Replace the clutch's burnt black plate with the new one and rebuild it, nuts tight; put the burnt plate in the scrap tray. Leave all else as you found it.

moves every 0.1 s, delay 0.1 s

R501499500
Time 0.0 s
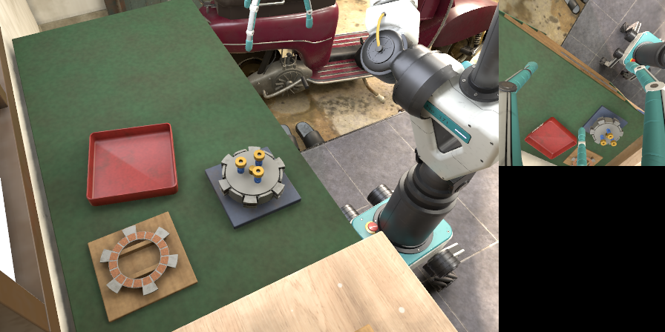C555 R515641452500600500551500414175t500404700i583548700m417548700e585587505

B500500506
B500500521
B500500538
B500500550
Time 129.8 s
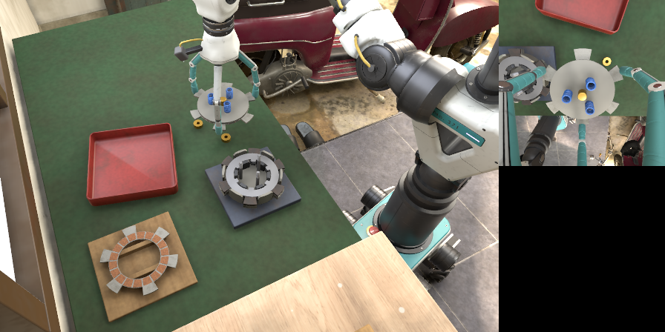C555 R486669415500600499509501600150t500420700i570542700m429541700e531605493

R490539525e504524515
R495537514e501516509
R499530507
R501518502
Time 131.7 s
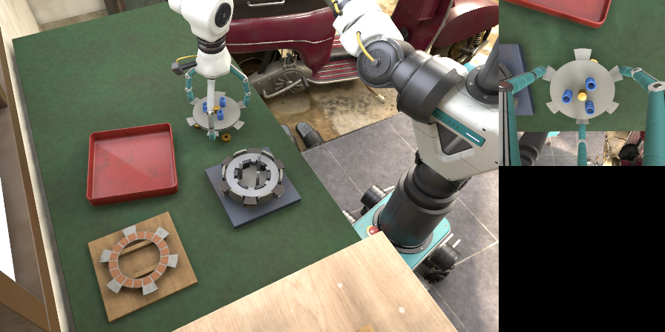C555 R483687422500600500509500600150t500420700i570542700m429542700e532612497

R502519499
R502514499
R502509499
R501504500
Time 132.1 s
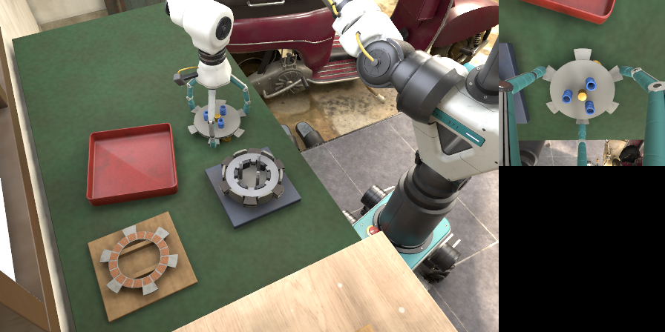C555 R483693422500600500509500600150t500420700i570542700m429542700e531613497

hold
hold
hold
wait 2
R501499500
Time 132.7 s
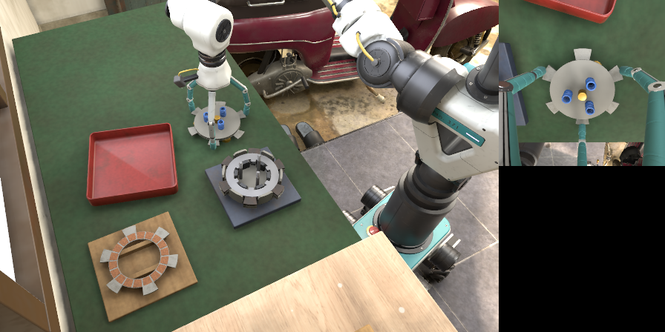C555 R483694422500600500509500600150t500420700i570542700m429542700e531614497

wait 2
Rt500510502i485492503m514493503
Rt500501500i501500500m500500501
R502499500t500499500m499500500
Rt500498500i501500500m499500500
Rt500498500i501501500m499500500
Rt500498500i502501500m498501500
Rt500498500i502501500
Rt500497500
Rt500497500
hold
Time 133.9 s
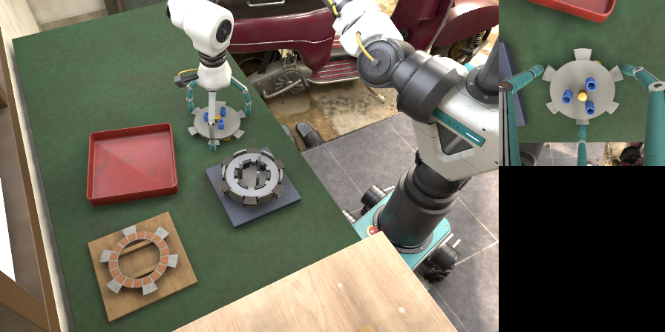C555 R483694422500600500509500600161t500413700i575544700m425544700e531613497

R501492499m499500500
R501481499
R501464500t500506500i496496500m504497500
R501446500t500511500i491494500m509494500
R504439494t500512500i490494500m509494500
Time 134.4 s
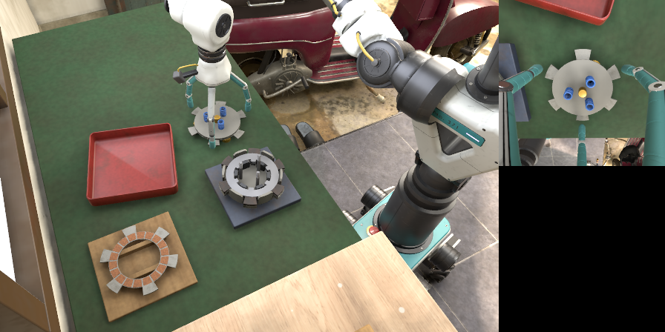C555 R483686422500600500509500600155t500417700i572542700m427542700e532611497

R509443484t500511500i490494500m509495500
R516456469t500501500i498499500m501500500
R524471454500499500500t500507501i491495501m509495501e487470473
R530483442t500502500i498499500m501500500e488461465
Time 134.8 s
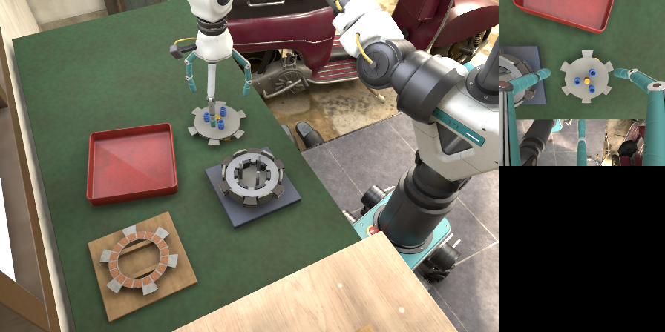C555 R486668416500600500509500600134t500427700i563537700m436537700e530603491

R533492435t500504500i497498500m503499500e488456458
R534497433i499499500m500500499e489457454
R534499433t500509500i488493500m512493500e490459450
R531501438t500501500i500500499m500500499e491465451
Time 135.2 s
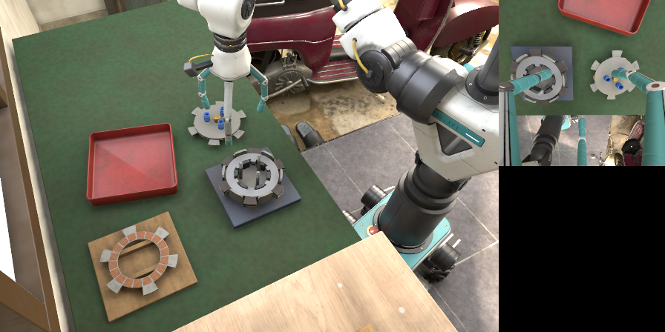C555 R496666394499600501508499600124t500431700i558534700m440535700e526586474

R528505446i503502500m499500500e491473455
R521511460498500499500i507504500e491484466
R513519477
R506520490
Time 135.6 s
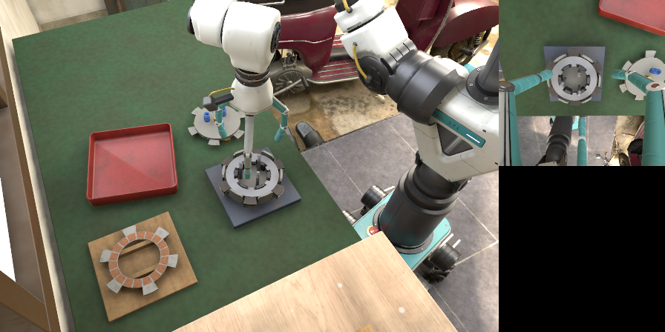C555 R504668376500600501508499600123t500432700i559534700m441534700e524578460

R502514497
hold
hold
hold
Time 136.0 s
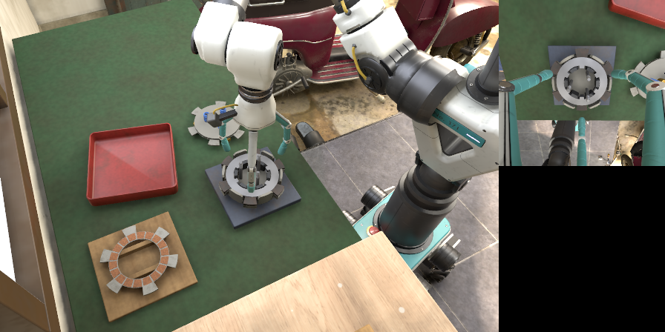C555 R505673374500600500508500600123t500432700i559534700m441534700e522579460

R501509500
R501519500
R501524500
R501521500
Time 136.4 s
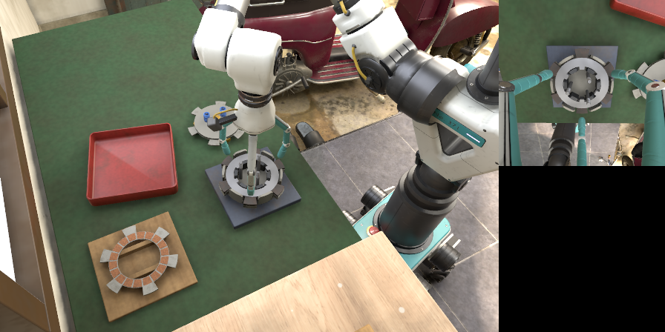C555 R505678374500600500508500600123t500432700i559534700m441534700e521580459

R502515500
R502510500
R501506500
hold
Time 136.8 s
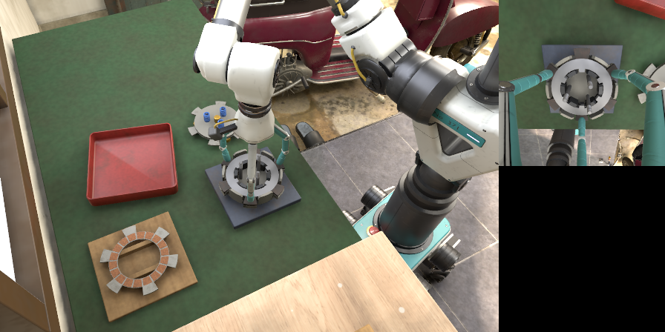C555 R505683374500600500508500600123t500432700i559534700m441534700e519580458

hold
Rt500502500i498499500m502499500
Rt500507500i493496500m507496500
R501501500t500511500i490494500m510494500
Rt500511500i489493500m511494500
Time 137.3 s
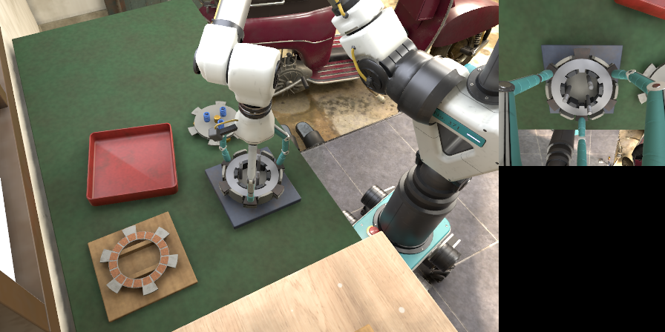C555 R505683374500600500508500600118t500436700i557533699m443533699e519580458

Rt500501500i497498501m503498501
Rt500504500i492495501m508496501
Rt500509499i488493500m512493500
Rt500509500i489494500m511494500
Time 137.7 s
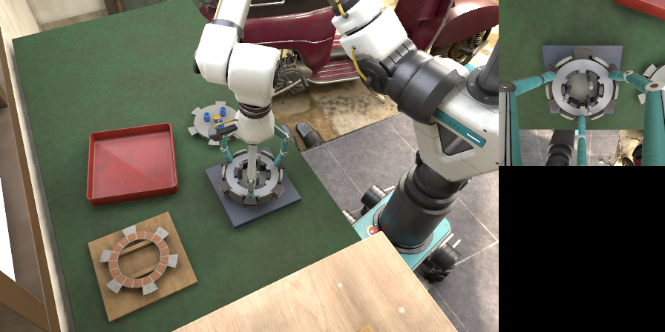C555 R505683374500600500508500600109t500440700i553530699m447530700e519580458

Rt500508500i488493500m511494500
Rt500507500i487493500m513493500
Rt500509500i485492500m514492500
Rt500510500i484491500m516491500
Rt500511499i482490499m517490499
Rt500512499i480489499m519489499
hold
R501499500
R501494500
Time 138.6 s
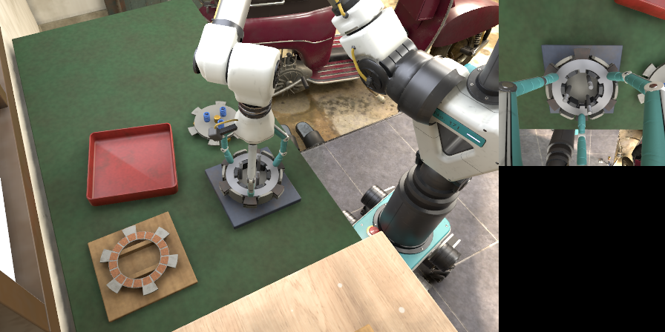C555 R505683374500600500508500600103t500444699i551529699m449529699e519580458

R501488500
R502483500
R502476500500502501500
R502468499500505500500
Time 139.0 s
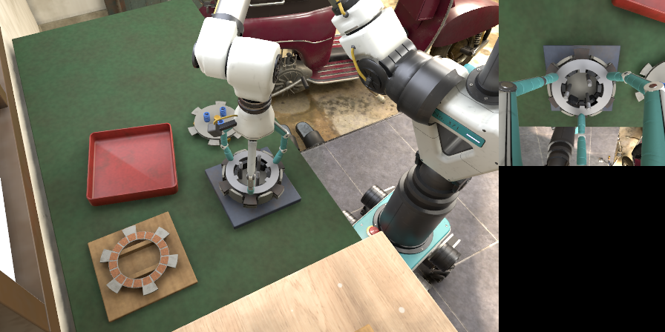C555 R505678375500600500508500600103t500444699i551529699m449529699e521579459

R499463497500506500500
R495466494500507500500e504496499
R486475487500508500500e493502491
R475486478500509500500e482506479
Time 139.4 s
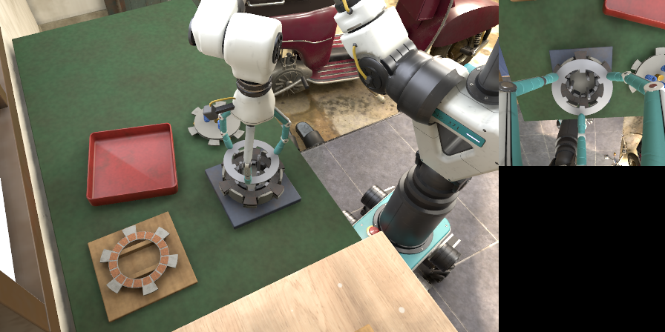C555 R503667373500600500517500599103t500444699i551529699m449529699e523577458

R464493469500509500500e473510469
R456497462500510501500e468514461
R452498459500511501500e463521458
R450499457500512500500e465522454
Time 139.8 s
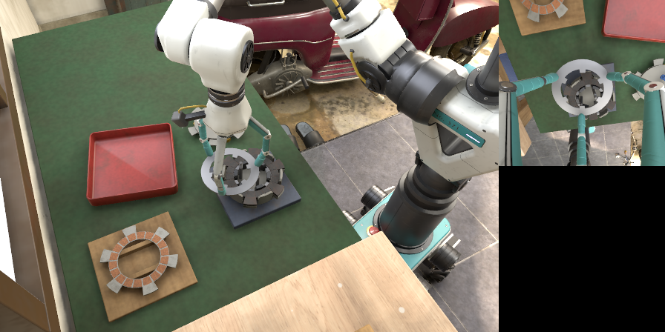C555 R488666361500600500528500596103t500444699i551529699m449529699e513581446

R449499457500512500500e466526454
R449499457500512501500e469528452
R450499457499512501500e472530451
R450499457499512501500e476530448
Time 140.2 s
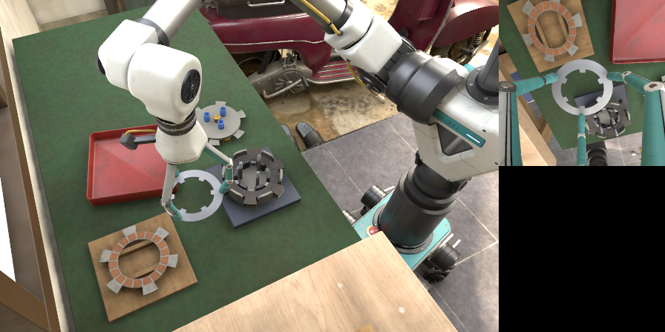C555 R470666347501600501542499591103t500444699i551529699m449529699e503589430

R454500460499511501500e480530449
R461504466500510501500e484529453
R467508470500509501500e482539459
R472514476500507501500
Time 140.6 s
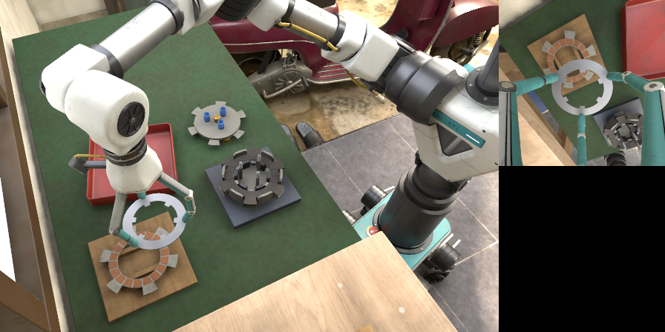C555 R455667334501600501553499585103t500444699i551529699m449529699e496599413

R477522480499505501500e480556475
R483528485499503501500e480559480
R489530491
R493525496500502501500
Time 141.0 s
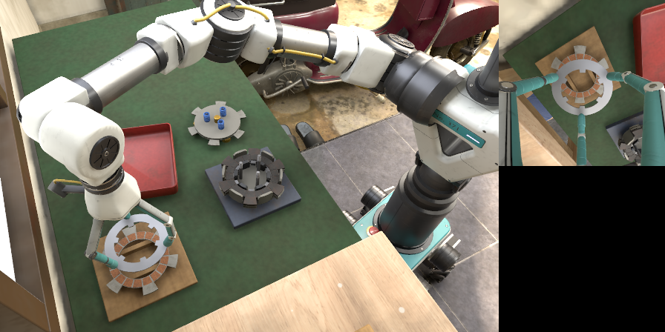C555 R447677328501600500557500582103t500444699i551529699m449528699e490616406

R500513499500501501500
hold
hold
hold
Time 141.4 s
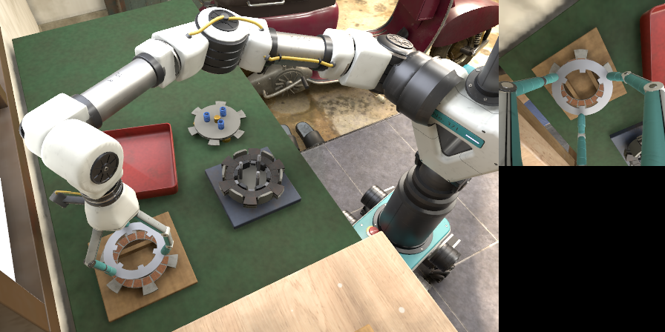C555 R446681328500600500557500582103t500444699i551529699m449528699e489618406

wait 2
R502500499
R502510499500499500500
R502520498500498500500
R502523499
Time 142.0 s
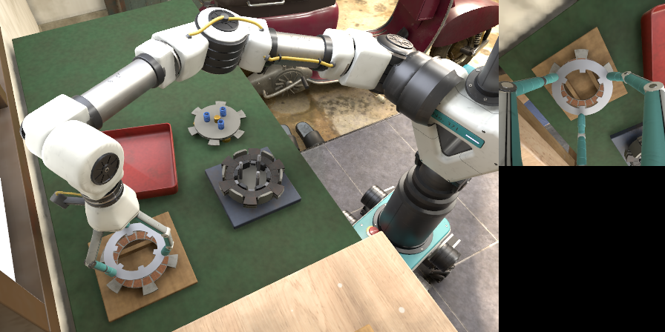C555 R447681328500600500557500582103t500444699i551529699m449528699e489619406

R502518499
R502510500
hold
hold
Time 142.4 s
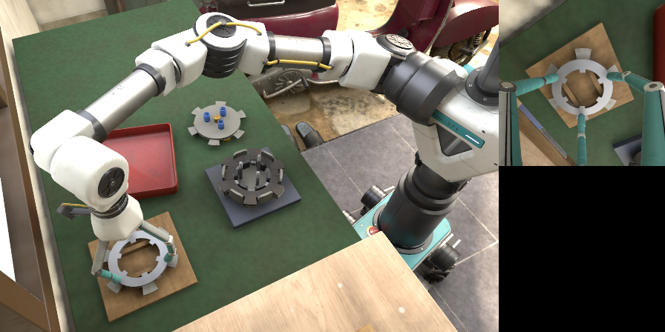C555 R447689327500600500556500583103t500444699i551529699m449528699e489622407

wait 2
Rt500511500i483490499m517491499
Rt500502501i492496501m508497501
Rt500492501i503502501m497503501
Rt500489500i507505500m493505500
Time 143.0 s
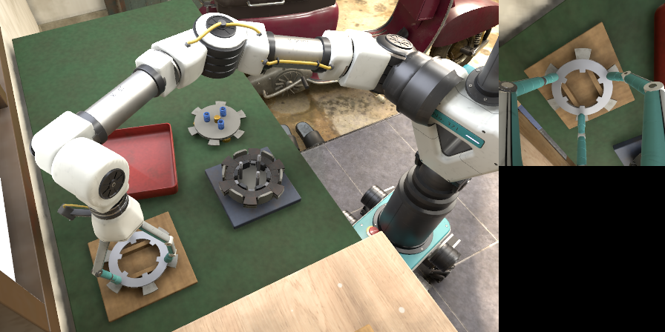C555 R447689327500600500556500583103t500443700i551529700m449528700e489622407

Rt500487499i509506499m491506499
Rt500494500i508505499
Rt500499500i502501500m498501500
hold
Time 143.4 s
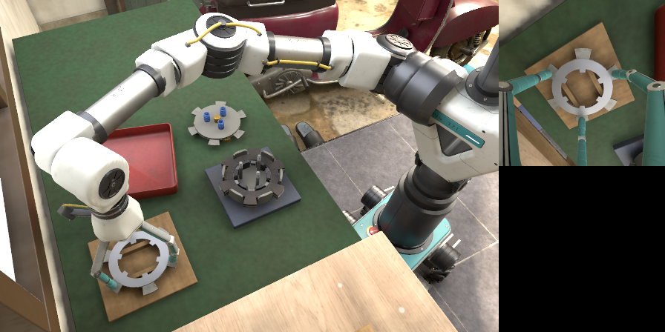C555 R447689327500600500556500583123t500432699i559534699m441534700e489622407

R502496500
R502492500
R502487500
R501484500
R501487500
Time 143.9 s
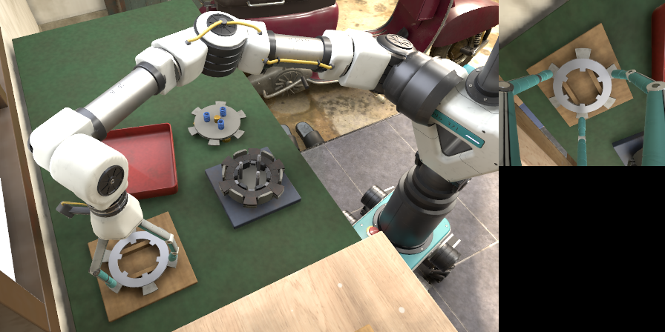C555 R447686327500600500556500583123t500432699i559534699m441534700e489620407

R502492500
R502496500
hold
hold
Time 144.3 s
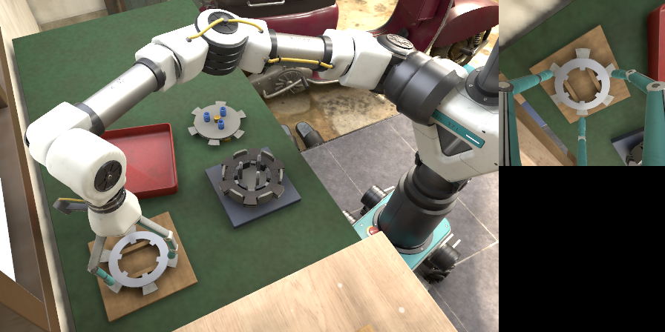C555 R447684327500600500556500583123t500432699i559534699m441534700e489619406

hold
R500498502 B500500501
R498498507500501500500 B500500505
R496498514500502500500 B500500510
R494499521500503500500 B500500514
R492499526500504500500 B500500517
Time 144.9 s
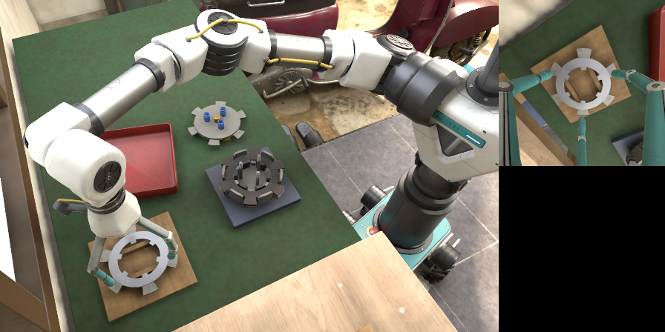C555 R447684326500600500555500583123t500432699i559534699m441534700e489619406

R491499529500504500500 B500500519
R490498530500505500500e496506522 B500500519
R491499528500504500500 B500500517
R492498525500504501500 B500500514
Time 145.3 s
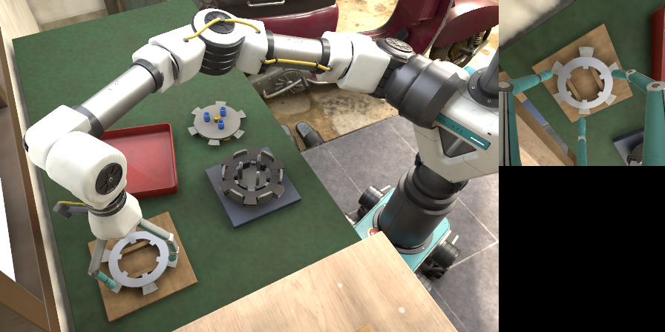C555 R447684326500600500555500583123t500432699i559534699m441534700e487620407

R495499518 B500500510
R497498511500502500500 B500500505
hold
hold
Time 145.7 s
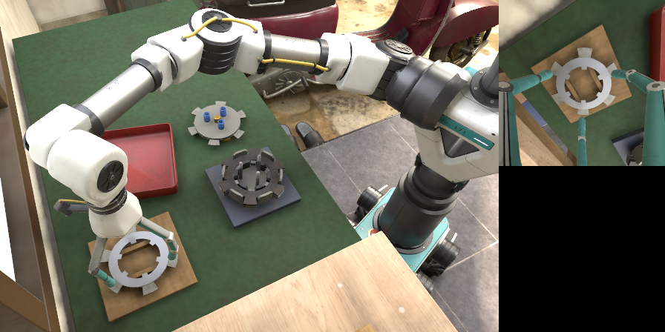C555 R447684327500600500555500583123t500432699i559534699m441534700e486620408

hold
hold
R503485501500498500500t500497500i503501500m497502500
R506470504500495500500t500491500i507504500m492504500
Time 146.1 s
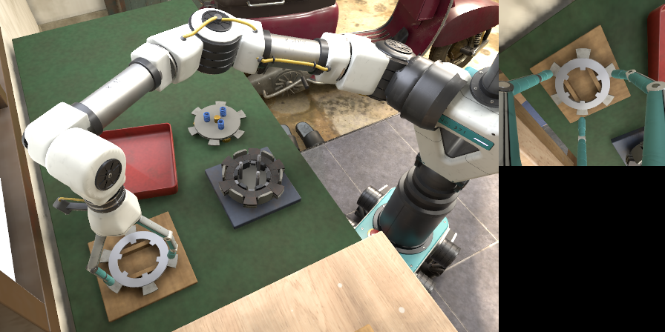C555 R447684327500600500556500583123t500432699i559534699m441534700e486620408

R516454512500491501500t500486500i512507500m488507500
R528450522500488501500t500483500i514508500m486508500e503484522
R542460535500487500500t500486500i512507500m488507500
R553475544501487500500
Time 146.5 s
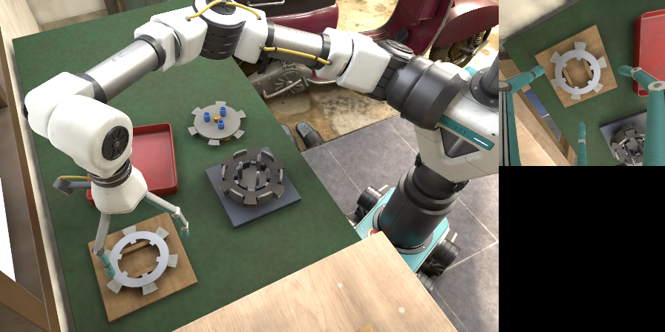C555 R455668333499600499545501589161t500412699i575543700m425543700e488613416

R559489550501487499500t500498500e506496560
R562495551501487499500e507501558
R563498551500488499500e508508558
R563499551501488499500e508514554
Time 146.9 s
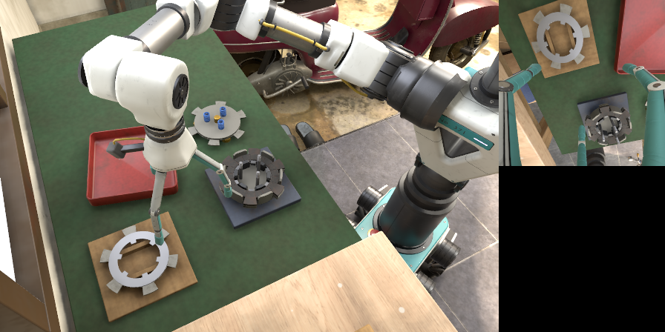C555 R472666348499600500532501595167t500410699i578545700m422545700e490612432

R563499552501489499500e509517550
R562500551501489499500e510519546
R557503546501489499500e510519540
R550506540501490499500e509520535
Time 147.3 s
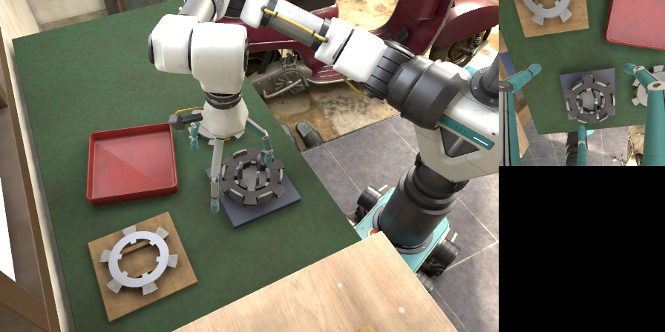C555 R496666367499600499518501598167t500410699i578545700m422545700e495618453

R535516527501491498500
R520522515501493499500
R509518506
R504510502
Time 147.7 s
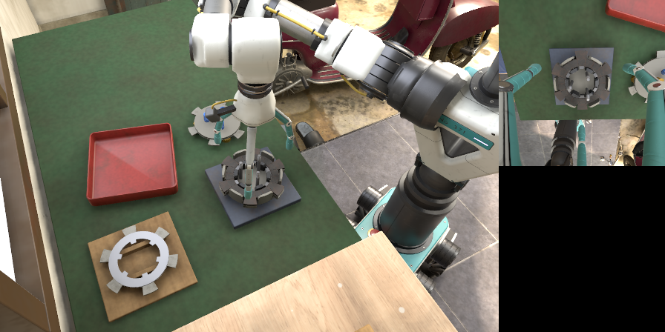C555 R505672374499600500509500600167t500410699i578545700m422545700e496623459

hold
hold
hold
hold
R501508499
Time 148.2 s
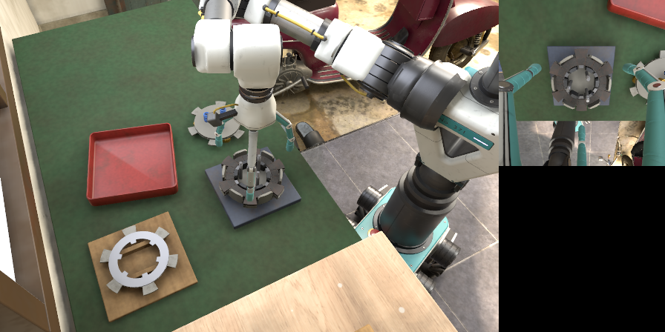C555 R505673375500600500508500600167t500410699i578545700m422545700e496624460

R501517499
R501523499
R501522499
R502520500
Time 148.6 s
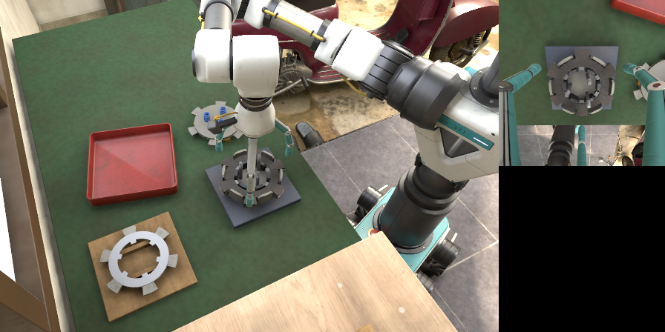C555 R505680374500600500509500600167t500410699i578545700m422545700e496626460

R502517500
R502511500
hold
hold
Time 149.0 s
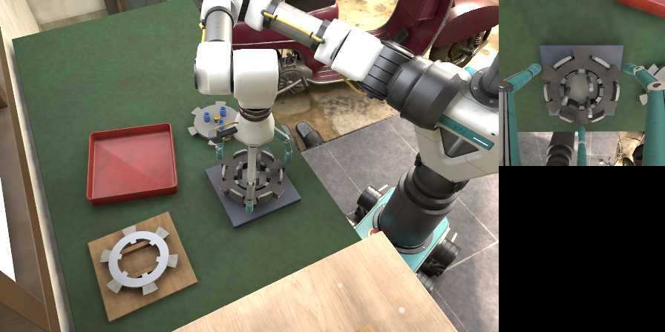C555 R505685374500600500508500600167t500410699i578545700m422545700e496627461

Rt500503500i498499500m502499500
Rt500505500i493496500m507496500
Rt500505500i496498500m508495500
Rt500505500i496498500m503498500
Rt500501500i499500500
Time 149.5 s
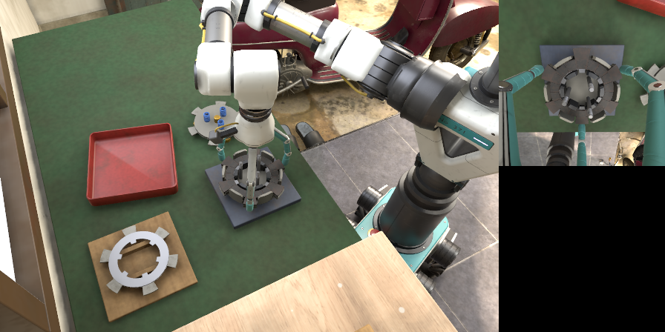C555 R505685374500600500508500600154t500417699i573542700m428541700e496627461

Rt500508502i489494502m510495502
Rt500516503i479487504m521488504
Rt500522503i472483503m528484503
hold
hold
Ri472484503
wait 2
R501488500
R501477500
R501465500
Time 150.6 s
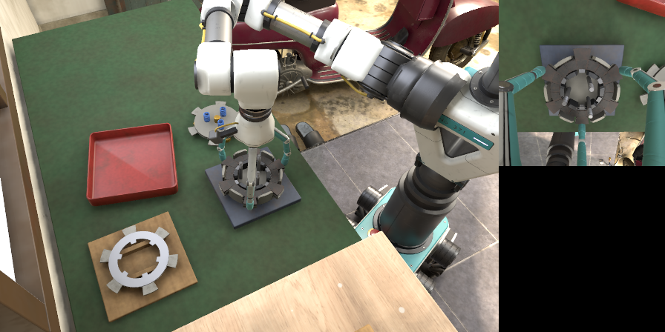C555 R505683374500600500508500600150t500419700i570541700m429541700e496626461

R501459500e499492497
R498460501
R492464502500500499500
R475476505
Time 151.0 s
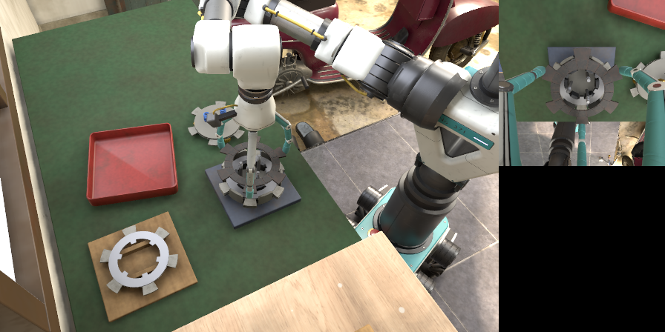C555 R504670375500600500508500600150t500419700i570542700m429541700e496622459

R456486508500500500500
R440494511
R432498513
R430499514
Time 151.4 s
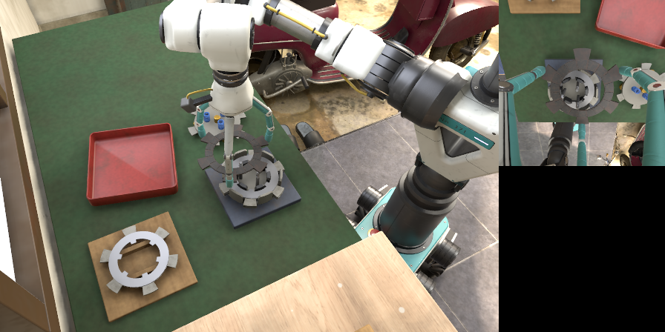C555 R489666377501600500508500600150t500419700i570542700m430541700e497624461

R429499514e498505499
R429499514e496503494
R429499514e495500490
R429500514e493496484
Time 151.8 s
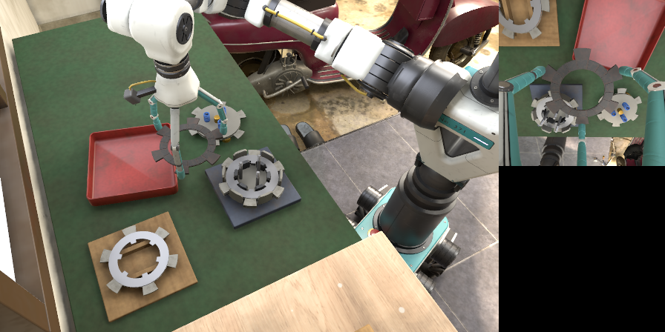C555 R464666383501600500508500600150t500419700i570541700m430541700e496624459

R431504514
R437516512
R448529510
R465536506
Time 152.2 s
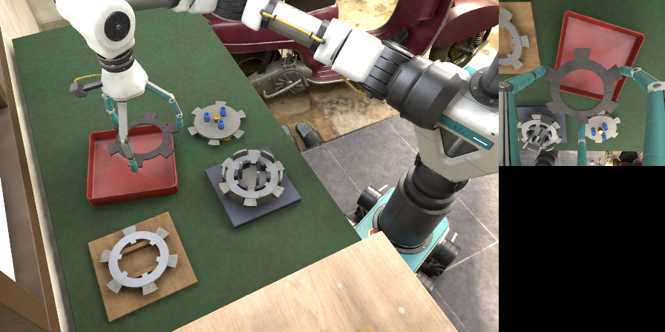C555 R440669388502600500508500600150t500419700i570541700m430541700e494623454

R481534503
R493522501
R499510500
R502502500
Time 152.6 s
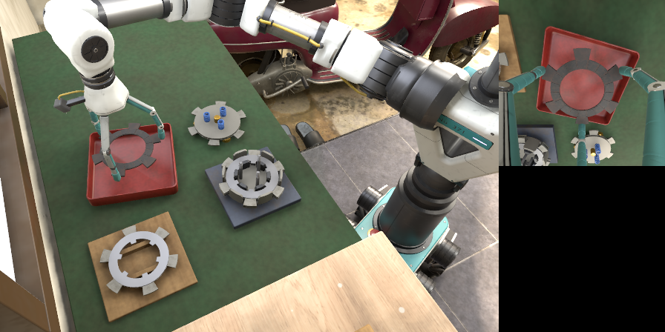C555 R433680389501600500508500600150t500419700i570541700m429541700e493625453

hold
hold
hold
hold
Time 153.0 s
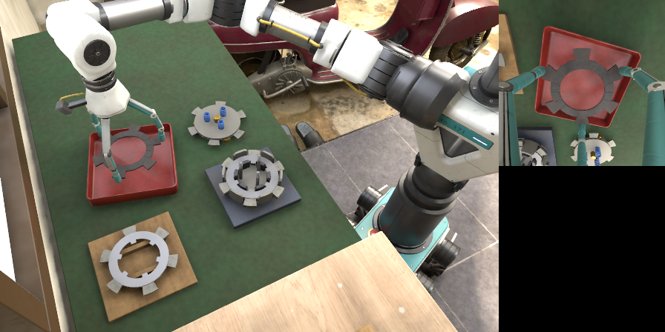C555 R433681389500600500508500600150t500419700i570541700m429541700e493625454

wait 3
R502508501
R503520501
R503529502
R503531501e499514503
R502526501e499513502
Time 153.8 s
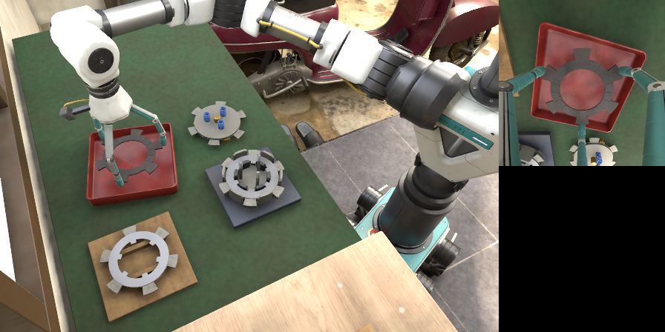C555 R433688389500600500508500600150t500419700i570541700m429541700e493628455

R502519500
R502509500
R502503500
hold
